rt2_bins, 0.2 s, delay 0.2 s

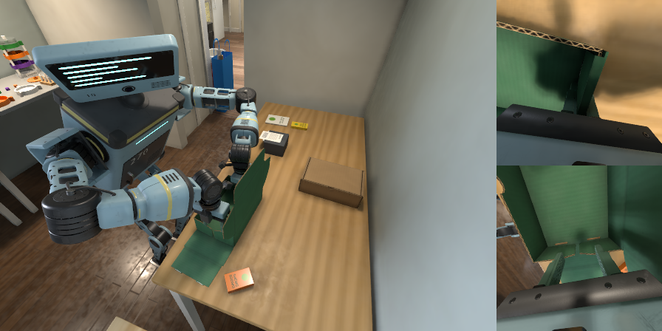R 512 -143 84, 1 1 -100, 100 5 1, 58. L 501 98 18, 3 0 -100, 2 100 0, 9. Base. Camera 812 -508 780, -32 67 -67, 90 43 1

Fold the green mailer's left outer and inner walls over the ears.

0 127 112 143 137 126 150 212 128 127 132 129 126 128 255 128 128 128
